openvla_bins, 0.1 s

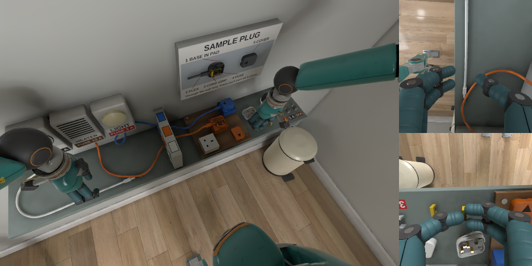R 226 -29 718, -3 48 88, -90 36 -23, 0, tips 0 -11 129, 12 7 131, -12 7 130. L -300 139 527, -5 48 87, -40 -81 43, 30, tips 0 24 146, 12 -23 147, -12 -23 147. Base. Camera 633, 5 -48 -88

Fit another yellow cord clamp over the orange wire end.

128 130 132 128 128 128 0 128 128 128 128 128 128 128 128 128 128 128 128 128 128 128 59 128 128 128 128 128 128 128 128 128 128 128 128
